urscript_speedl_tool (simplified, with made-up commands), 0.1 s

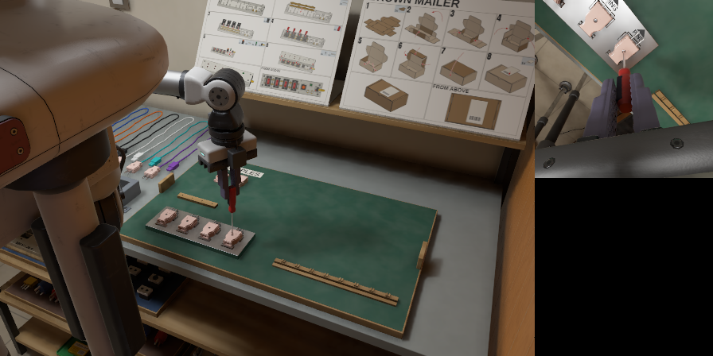R -80 540 803, 0 100 -1, 82 1 58, 15. Base. Camera 1505, 0 54 84, 100 0 0

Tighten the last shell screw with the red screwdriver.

speedl(in_tool([-0.003, -0.005, -0.040, 0.00, 0.00, -0.06]), a=5)
rq_move(232)
set_base([0.000, 0.000, 0.00])
